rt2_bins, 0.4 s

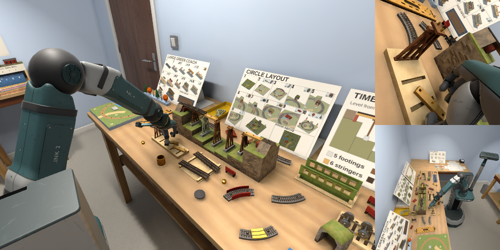R 350 -479 24, -8 -7 -99, 62 -79 0, 28, tips 16 17 106, 16 76 108, 6 44 74. Base. Camera -361 -154 562, 74 -43 -51, -53 -84 -7

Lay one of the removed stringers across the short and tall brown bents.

0 127 128 118 128 128 129 204 129 132 128 128 122 128 128 128 128 128 128 128
